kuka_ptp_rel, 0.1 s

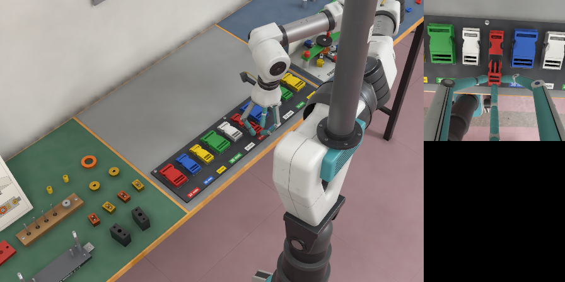R joints 64 75 -76 135 -108 84 4, 318 -250 31, 7 -1 -100, -55 -83 -3, 19, tips 0 -21 200, 17 11 200, -5 3 199. Torso joints 350. Camera -310 765 1362, 41 -51 -76, -79 -61 -1

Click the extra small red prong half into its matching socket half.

GRIP(4.0)
